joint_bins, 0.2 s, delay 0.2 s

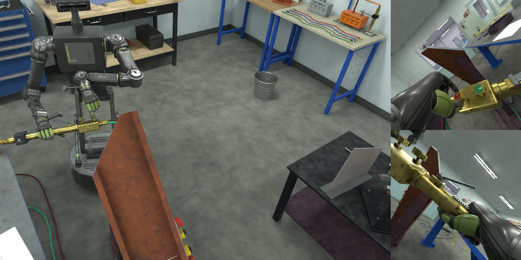R joints 19 21 -24 91 3 -11 24, 632 -135 946, 75 26 -60, 58 18 80, 0, tips 76 58 100, 20 33 82, 6 28 75, -8 25 73, -19 26 73. L joints 74 21 -80 109 12 -108 86, 551 81 1052, 40 20 -89, -85 -27 -45, 9, tips 17 -32 124, 18 -66 126, 6 -45 63, -10 -43 56, -22 -42 51. Torso joints 465. Base. Camera 1972 313 2141, -74 18 -65, 18 98 6

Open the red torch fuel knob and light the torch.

128 128 128 128 128 128 128 0 128 128 128 128 128 128 128 128 128 128 128 128 128 128 128 128 128 128 128 128 128 128 0 128 128 128 128 128 128 128 128 128 128 128 128 128 128 128 128 128 128 128
